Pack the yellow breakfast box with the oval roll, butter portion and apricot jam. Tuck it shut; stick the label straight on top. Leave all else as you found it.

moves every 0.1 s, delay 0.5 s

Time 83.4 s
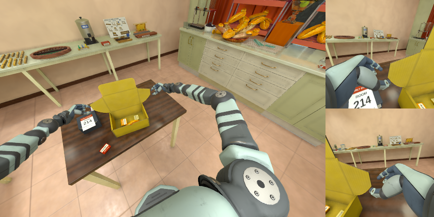C549 R481627401419556482473493596015t512520604i513560605m505536562r491534556e563580327 L389628360568556547552508415017t513481605i513440605m505463562r492466556e388577253 E476549

Rt501500500i500499500m500500501r500500499 Lt502482494i503517494m500500498r500500498
Rt501508498i501492498m500500499r500500499 Lt500501500i499499500m500500501r500500501
Rt500494502i499506502m500500501r500500501 Lt500494499i500504499m500500499r500500499
Rt500499501i500501501 Lt499506502i498494502m500500501r500500502
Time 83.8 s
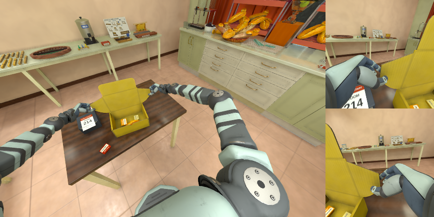C549 R476627399419556481472493596008t512524604i513555605m505536562r491534556e560579328 L394627363569555547552508415004t513472603i514449604m505464561r492466555e389576255 E476549

Rt499496502i499504502 Lt500498500i500501500m500500499r500499500
Rt499502501i500498501 Lt501494498i501506498m500500497r500500498
Rt499504500i500496500 Lt501489496i501510496
Rt500506500i501494500 Lt500505502i499495502m500500502r500500501
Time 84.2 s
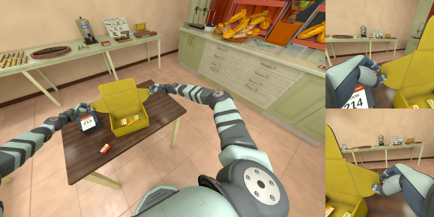C549 R476627399419556481472493596000t513530603i514548604m505536562r491534555e560579328 L394627363569555547552508415000t513468603i515453603m505464562r492466554e389576255 E476549

Rt500506500i501494500 Lt500501501i500497501m500500503r500500502
Ri501494499 Lt500496499i500503499m500500501r500499500
Rt500505500 Lt501488496i502511496m500500497r500500498
Rt501505498i501494498 Lm500500497
